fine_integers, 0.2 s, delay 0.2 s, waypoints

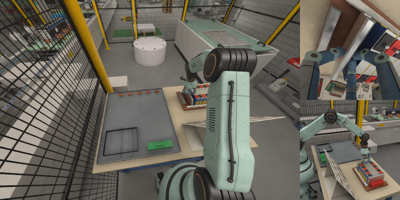R 565 -204 101, -1 -24 -97, -3 -97 24, 13, tips 0 -20 146, 9 8 142, -7 9 142. Base. Camera 44 200 705, 63 -9 -77, -14 -99 0
56533,-20444,10119,28940,-421,-29,1313,0,-2048,14589,860,849,14244,-683,879,14198,0,0,0

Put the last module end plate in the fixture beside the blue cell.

56544,-20470,10108,28856,-407,-189,3311,0,-2686,14706,2288,1259,14760,-1889,1154,14627,-83,-45,3
